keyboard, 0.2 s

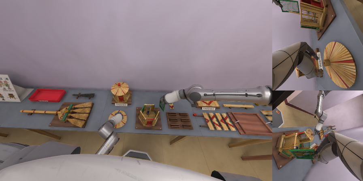R 205 587 377, -22 84 49, -93 -3 -35, 0, tips 17 40 135, 19 58 136, 7 48 68, -11 46 61. L -175 775 336, -37 71 60, -86 -1 -51, 23, tips 14 -23 134, 16 -79 135, 7 -47 80, -11 -43 72. Base. Camera 854, 0 78 63, 100 0 0

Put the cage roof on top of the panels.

R> a21 w7 q5 j1 L> x1
